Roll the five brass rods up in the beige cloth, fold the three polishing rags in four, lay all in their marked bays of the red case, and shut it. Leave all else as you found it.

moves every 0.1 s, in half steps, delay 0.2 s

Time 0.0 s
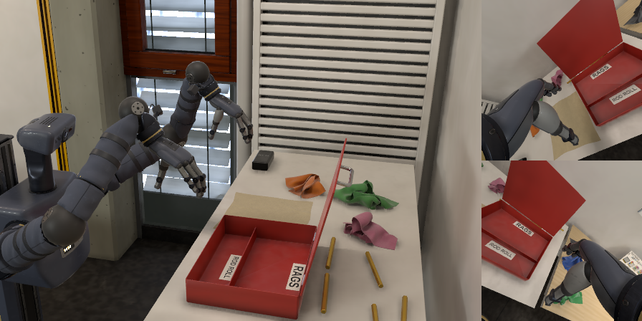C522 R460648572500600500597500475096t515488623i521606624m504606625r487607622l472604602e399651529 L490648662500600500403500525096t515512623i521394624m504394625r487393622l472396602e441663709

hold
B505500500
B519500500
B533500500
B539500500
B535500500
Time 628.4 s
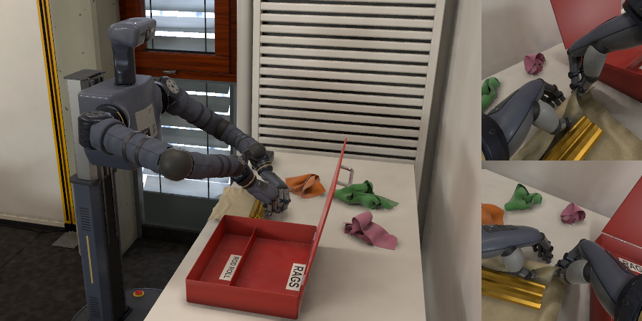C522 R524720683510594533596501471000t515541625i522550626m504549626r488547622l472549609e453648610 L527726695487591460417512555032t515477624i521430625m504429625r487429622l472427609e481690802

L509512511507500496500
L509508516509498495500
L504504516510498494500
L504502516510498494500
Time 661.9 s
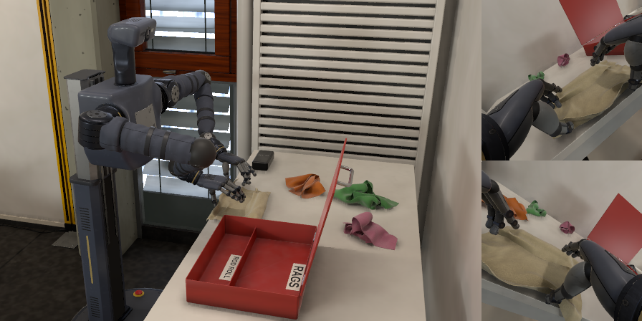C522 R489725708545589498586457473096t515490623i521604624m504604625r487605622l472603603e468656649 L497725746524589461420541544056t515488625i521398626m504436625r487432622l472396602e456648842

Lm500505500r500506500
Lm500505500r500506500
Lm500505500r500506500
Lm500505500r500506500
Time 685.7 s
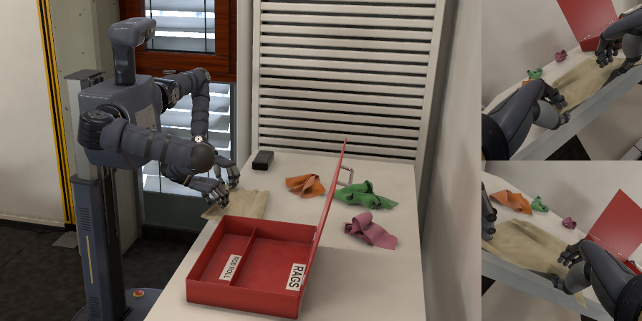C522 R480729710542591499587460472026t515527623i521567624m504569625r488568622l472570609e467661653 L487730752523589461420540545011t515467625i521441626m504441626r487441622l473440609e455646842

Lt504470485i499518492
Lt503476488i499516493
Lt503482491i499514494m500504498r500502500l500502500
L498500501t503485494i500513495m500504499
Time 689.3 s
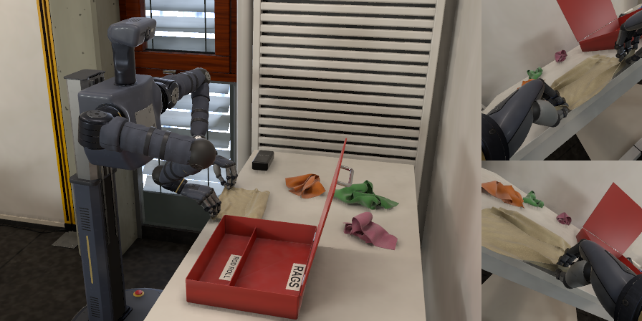C522 R474730698542591499587460472000t516542622i521555624m504559624r487556622l473558610e468656648 L487730752523589461420540545000t515458623i521447626m504451625r487453621l472451609e455646842

Rt504524487i499484493m500494498r500499500
Rt503519490i500485494r500498500l500498500
Rt503514494i501488496m500496499
Rt502509497i501490497m500498500r500498500
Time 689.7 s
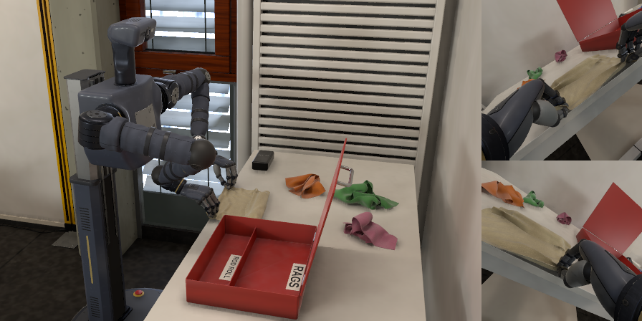C522 R474730698542591499587460472000t514546621i519555624m504554623r487553622l472555610e468656648 L487730752523589461420540545000t515458623i521447626m504451625r487453621l472451609e455646842

Rt501505499i500492498l500498500
Rt502509497i500490497m500498500r500499500
Rt502511495i500489496m500497499r500499500
Rt502512495i499489496r500499500
Rr500499500l500499500
Rr500499500
Ri499489496
hold
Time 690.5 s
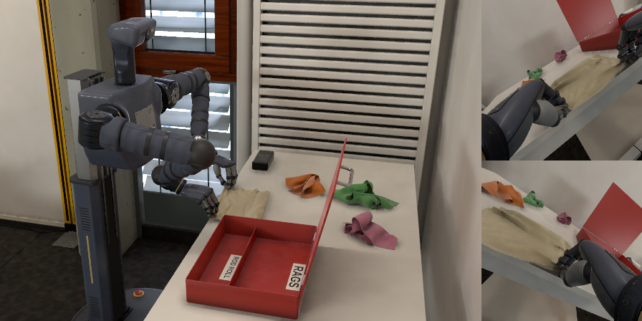C522 R474730698542591499587460472000t515544622i521555625m504553624r487550622l472551610e468656648 L487730752523589461420540545000t515458623i521447626m504451625r487453621l472451609e455646842

R503496498502500503500t502513495 L503494501501500502500
R510488497502500508500m501497499 L508488498501500506500
R517478493502500512500e497476458 L516480496503500510500
R523468492504498516500i499488496r500499500e491472440 L524470493505500513500
R526462490506498519500i499488495 L527464491505500518500
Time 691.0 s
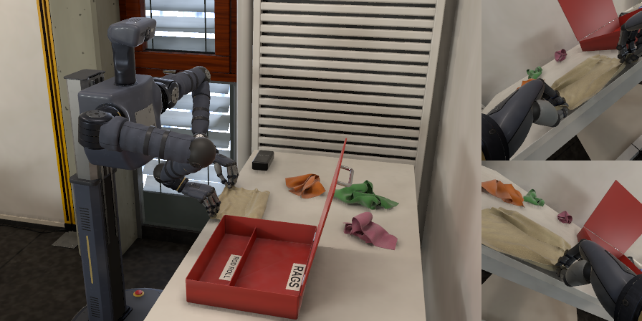C522 R475729698538592500589464472000t516544622i521555626m504553624r487549622l472551610e468654647 L488729751520590462419537545000t515458623i521447626m504451625r487453621l472451609e456644842

R528460489507500521500l500499500 L527462491505500518500
R527460491505500518500i499488495m500496498 L527462491504500516500
R526458492502498512500 L525460491505500513500
R525458491503498510500 L525460491506500510500
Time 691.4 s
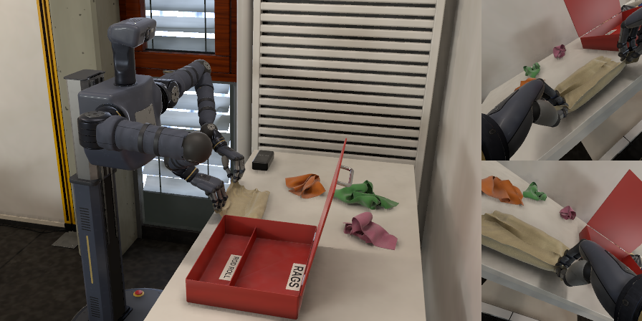C522 R481721696524597504593478471000t516544622i521555626m505553624r487549622l472551610e466645634 L493721750508594466415525547000t515458623i521447626m504451625r487453621l472451609e456637842

R525458491503498510500 L525460491506498510500
R526462490502500508500 L526462490506498510500
R528466489502500508500 L526466490505498509500
R531470489502498508500 L530472488505498509500
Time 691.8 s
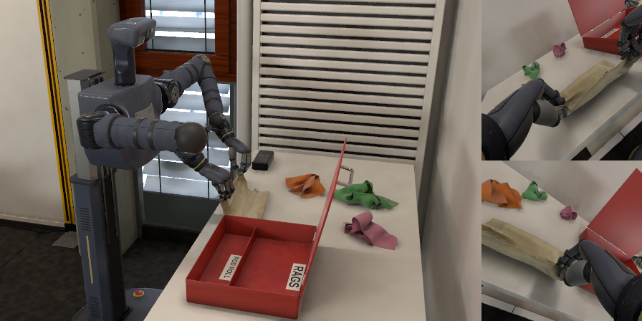C522 R486712694516598507595486472000t516544622i522555626m504553624r487549622l472550610e463635626 L499712748501595470413515547000t515458623i521447626m504451625r487453621l472451609e457631841

R532476488501498506500 L533476486507498508500e507552500
R536480486500500504500 L536478486507498505500e492608507
R539480487503500505500 L538480490507498505500e487650498
R541482488503500505500 L539482487506500506500e504640479
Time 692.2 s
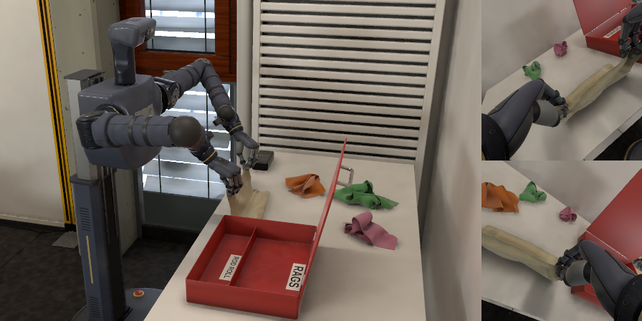C522 R493706691511599508596492472000t516544622i522555626m504553624r487549622l472550610e460629621 L505706745495597475412508546000t515458623i521447626m504451625r487453621l472451609e459635841

R545486486500500504500 L541486483507500505500
R542492485500500504500 L538490483506500503500
R532494488 L532494487505500501500
R519496494501500502500 L519498494504500502500
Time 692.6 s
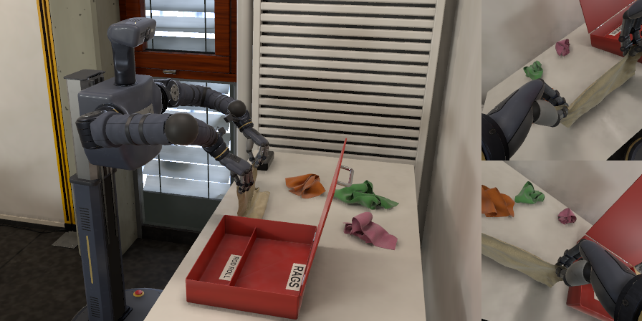C522 R502702689507599509596496472000t516544622i522555626m504553624r487549622l472550610e458626618 L514703742492598480411502546000t515458623i521447626m504451625r487453621l472451609e460664837

L507498496
hold
R500500500
hold
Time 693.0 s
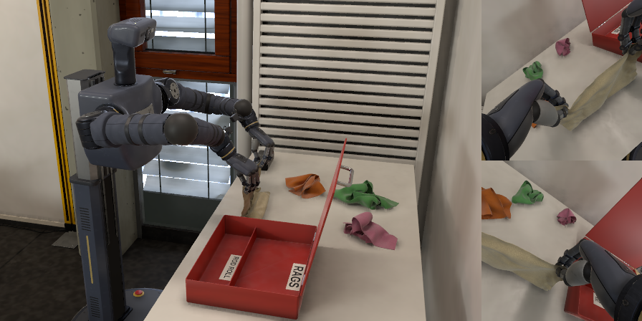C522 R505702687506599509596497472000t516544622i522555626m504553624r487549622l472550610e457625617 L518702741490598482411500547000t515458623i521447626m504451625r487453621l472451609e465670832

hold
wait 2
R510500497501498502500 L509500500503500501500
R521500493500498504500 L520500495504500502500
R532502488502498508500 L533502490505498504500
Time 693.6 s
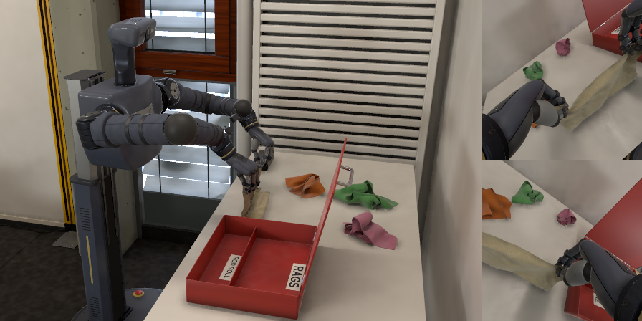C522 R506702687506599509596497472000t516544622i522555626m504553624r487549622l472550610e457625617 L518702741490598482411500546000t515458623i521447626m504451625r487453621l472451609e465670832

R540504486501496511500 L540504489505498504500
R542504485501496511500 L541504488505498504500
R541506488501496511500 L539506487507498505500
R537510488500496509500 L535510489507498505500
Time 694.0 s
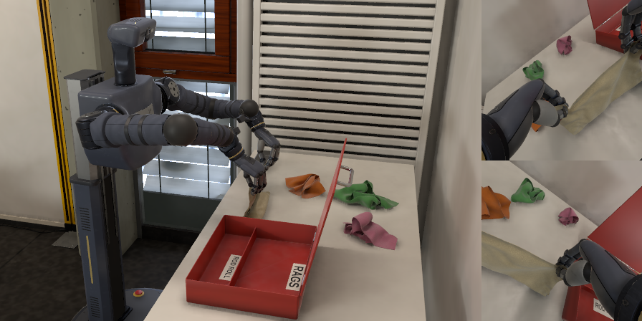C522 R512703685500599510597503474000t516544622i522555626m504553624r487549622l472550610e457626617 L524703739488598485411496546000t515458623i521447626m504451625r487453621l472451609e470675826

R537514488500496509500 L535514489507498505500
R535520489501498511500 L536520491508496507500
R535526489500498509500 L534526492508496507500
R532532491500498509500 L532530491508498507500
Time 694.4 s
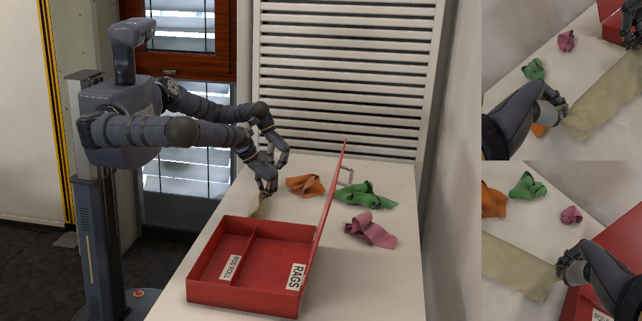C522 R520705683492599511597511478000t516544622i522555626m504553624r487549622l472550610e458628618 L532705737484598490411490544000t515458623i521447626m504451625r487453621l472451609e477679818

R528534493500498509500 L527534491508498507500
R526534492500498509500 L524536493507496505500
R522536494500498509500 L520536495507496505500
R518538495500498509500 L518536495508496507500
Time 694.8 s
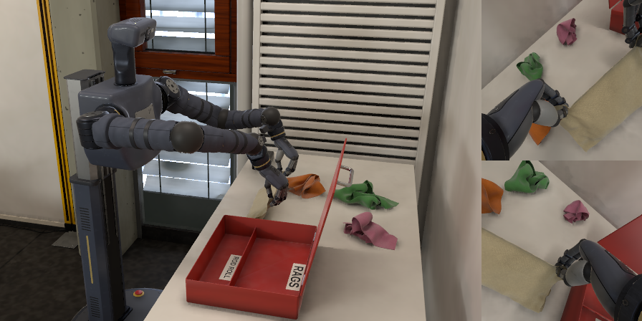C522 R527711681484598511596518479000t516544622i522555626m504553624r487549622l472550610e461634622 L539712735478597496411482541000t515458623i521447626m504451625r487453621l472451609e482682810

R516538496500498509500 L516536496507496508500
R511532496500498507500 L511532496506498506500
R506524499499498505500 L508524498504498502500
R502512499 L503512501
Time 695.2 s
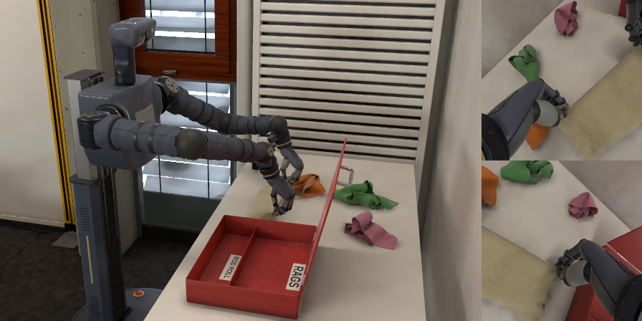C522 R531720680476596512595526481000t516544622i522555626m504553624r487549622l472550610e463640626 L543720734473596500411474537000t515458623i521447626m504451625r487453621l472451609e484684804

hold
hold
hold
L500500500
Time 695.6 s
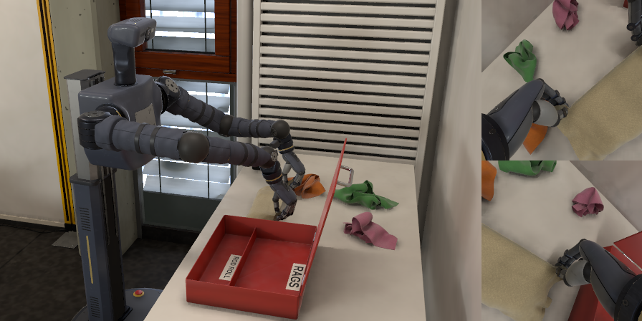C522 R532723680473596511594528482000t516544622i522555626m504553624r487549622l472550610e464643628 L544723734471596502411473536000t515458623i521447626m504451625r487453621l472451609e485685803

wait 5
L500500500
hold
R499504498 L499504498
R499510498 L499510498
R496516498 L497516499
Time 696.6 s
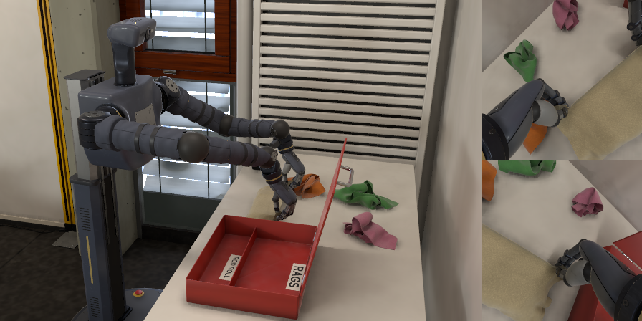C522 R532723680474596511594528482000t516544622i522555626m504553624r487549622l472550610e464643628 L544723734472596502411473536000t515458623i521447626m504451625r487453621l472451609e485685803

R495520499 L495520499
R494522497 L492522498
R492520498 L492520498
R492516498 L492516498
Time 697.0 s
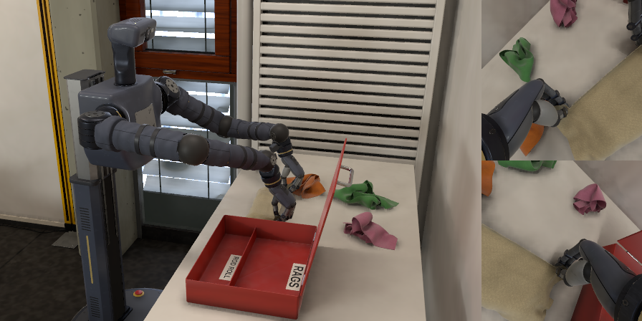C522 R531727679474596511594528482000t516544622i522555626m504553624r487549622l472550610e464644628 L543727734471596502411473536000t515458623i521447626m504451625r487453621l472451609e484686803

R495512499 L493512500
R497506499 L496506500
hold
hold
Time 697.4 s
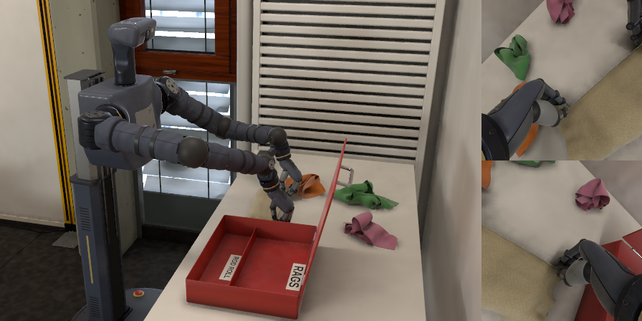C522 R530730679474596511594528482000t516544622i522555626m504553624r487549622l472550610e464646627 L541731733471596502411473536000t515458623i521447626m504451625r487453621l472451609e482688803

R502498499t501511495i499490496m500498499r500501500l500502500 L502498499t502488495i499511496m500502498r500498501l500498500
R505496497t500499499i499500498m500506500r499509501l499507500 L506496499t501500499i500500499m500493500r499490501l499493501
R506494499t500483502i499512500m500514501r500517501l499520500 L506494499t500514501i500485500m500481501r500483501l498481501
R506494499t499477502i499517500m500517501r500519500l500521500 L506494499t500521502i500482500m500478501r500481500l500479500
R506492499t500478502i500517500m500514501 L505494497t500520502i500482500m500483501r501483500l501485499
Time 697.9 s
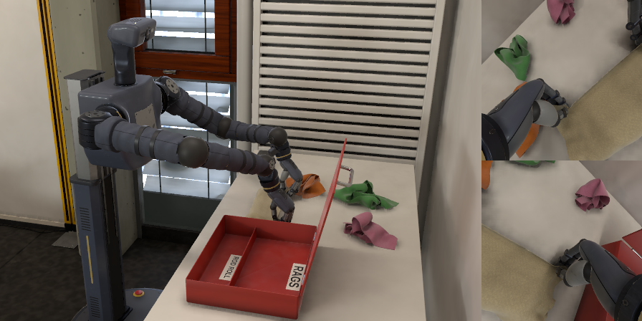C522 R530730679474596511594528481000t515544622i521556625m504555624r487553622l472554610e464646627 L542730733471596502411473536000t515458622i521446626m504448624r487448622l472447610e483688803

R504492500t500488501i500509500r500510499l501508499 L503492498t500511501i500491500m500492500r501490499l501493499
Rt500496500i500502500l501503499 Li500497499r500494500l501495499
R500498500 L500498500
Lr500499500
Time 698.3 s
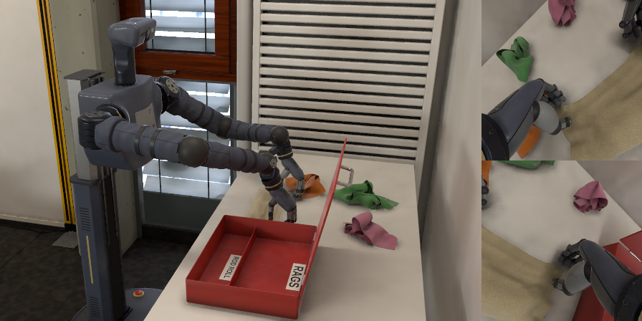C522 R532728678474596511594528481036t515521624i521573625m504572625r487571622l472574609e464646628 L543729733472596502411473536036t515478624i521427626m504428626r488429622l472429610e483687802

hold
L500498500
R499490498 L500490500
R499480498 L500480500
R497470499500500496500 L499470503498502497500
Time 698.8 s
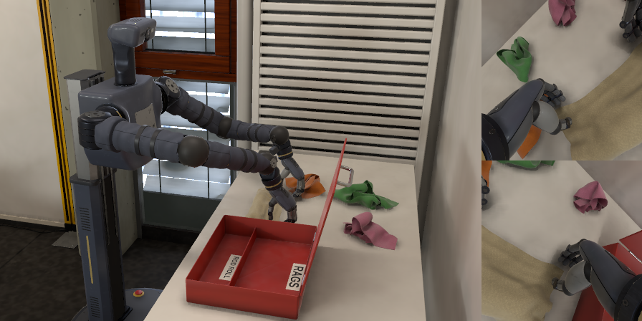C522 R532728678474596511594528482036t515521624i521572625m504572625r487573621l472574609e464646628 L543729733471596502411473536037t515479624i521427625m504428625r488427622l472425609e484687802

R493464500498502492500 L496464505498502492500
R482464501498502488500 L484464512496502489500
R470470503498502485500 L473468518495502487500
R468476504497502486500e489466481 L472476516495502487500
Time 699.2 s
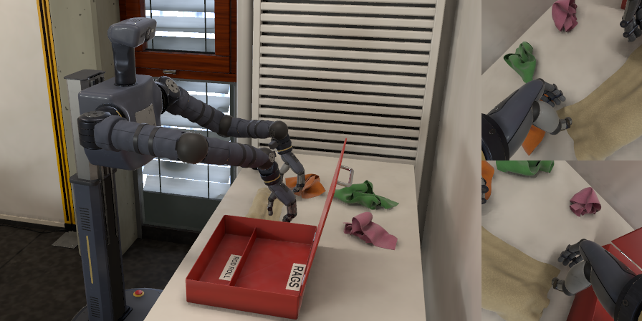C522 R531722678477597510595525481036t515521624i521572625m504572625r487573621l472574609e463641625 L543723733474597501410476537037t515479624i521427625m504428625r488427622l472425609e484685804

R472484504497502490500 L476484514497502490500
R486494503 L486494508
L497500502
hold
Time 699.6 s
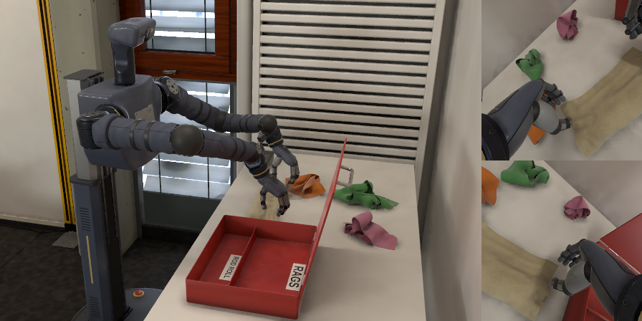C522 R525717679487599509597514479036t515521624i521572625m504572625r487573621l472574609e461635621 L538717737484599498409486539037t515479624i521427625m504428625r488427622l472425609e479683812

R500500500
R497498502502500499500t500496500i500505500m500505500r500504500l500505500 L496500500499500498500t500504500i500496501m500496500r500496500l500495500
R484500504500500496500t500488500i500513500m500513500r500513500l500513500 L484500504498498497500t500513500i500488501m500487500r500487500l500487500
R469504506499502494500t500480500i500521500m500520500r500520500l500520498 L472504511497496495500t500519500i500481500m500481500r500481500l500481498
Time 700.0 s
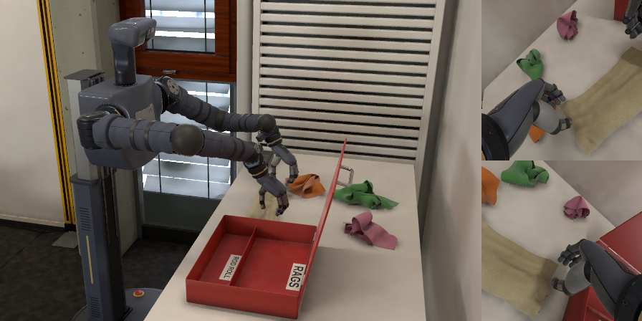C522 R525717679487599509597515479036t515521624i521572625m504572625r487573621l472574609e460635621 L538717737484599498409486539037t515479624i521427625m504428625r488427622l472425609e478683813

R453508511499502489500t500482500m500517500r500517500 L459508517495494491500l500486498
R445512513498502488500i500510500 L449512520493492488500
R450516513499502487500 L453516518493492488500
R461520508499504487500l500501500 L462518515493492488500r500499500
